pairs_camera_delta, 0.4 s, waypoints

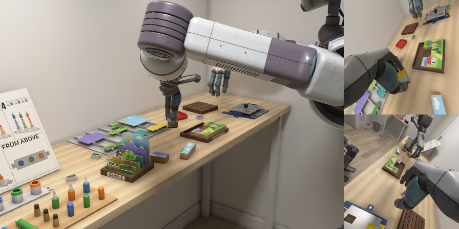R 228 -113 1818, -1 96 29, -58 23 -78, 59, tips 21 18 154, 30 97 155, 5 97 155. L 3 17 1527, -1 96 29, 9 29 -95, 44, tips 21 -25 153, 30 -89 154, 6 -90 154. Base. Camera 571, 0 -95 -30

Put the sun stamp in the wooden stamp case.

R: position x=+0 y=+0 z=+0 rotation rx=+0.2 ry=+0.1 rz=-0.1 grip=+1 thumb thumb_x=+0 thumb_y=+0 thumb_z=+0 index index_x=+0 index_y=-1 index_z=+0 middle middle_x=+0 middle_y=-1 middle_z=+0 | L: position x=+48 y=-13 z=+46 rotation rx=+0.0 ry=+26.3 rz=+7.8 grip=-15 thumb thumb_x=+1 thumb_y=-12 thumb_z=-2 index index_x=+0 index_y=+8 index_z=-2 middle middle_x=+0 middle_y=+4 middle_z=-1 | base forward=+0 left=+0 turn_left=+0.0
